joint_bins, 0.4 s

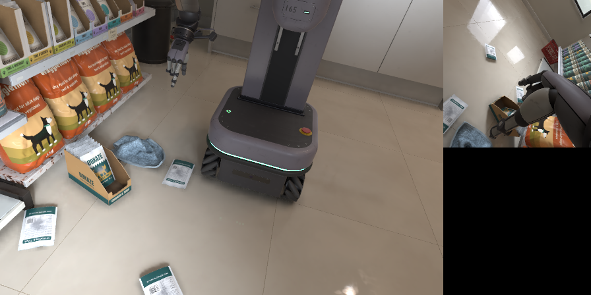R joints 112 28 -41 144 -47 78 -2, 217 -305 401, 0 0 -100, 100 0 0, 61, tips 13 -11 103, 13 89 104, 5 37 64, -8 33 56. Torso joints 369. Camera 1085 -10 829, -80 -11 -59, -24 96 16

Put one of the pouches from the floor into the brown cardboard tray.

168 98 116 128 113 95 180 192 128 128 128 128 128 128 128 128 128 128 128 128 128
